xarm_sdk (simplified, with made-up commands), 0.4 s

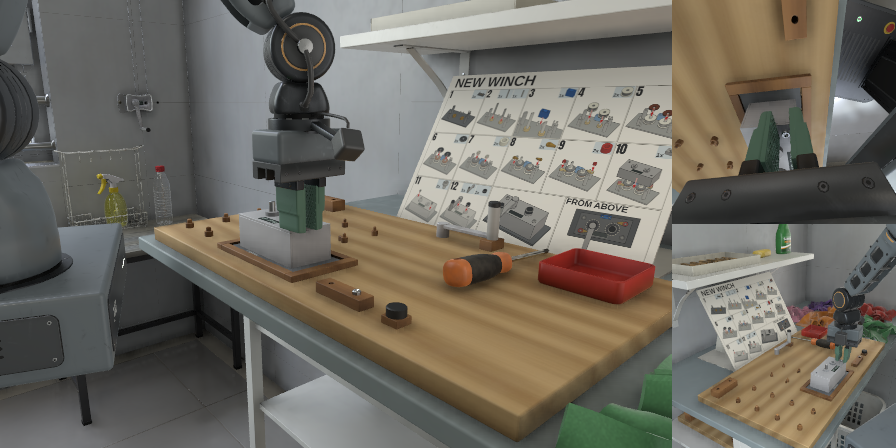R 389 -31 85, 0 0 -100, -92 -40 0, 14. Camera 234 -589 219, 33 92 -24, 94 -34 0
arm.set_servo_cartesian([389.1, -31.1, 85.5, 179.9, 0.2, -66.6])
arm.set_gripper_position(130)

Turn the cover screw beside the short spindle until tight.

arm.set_servo_cartesian([395.4, -24.8, 85.5, 179.9, 0.2, -20.6])
arm.set_gripper_position(4)
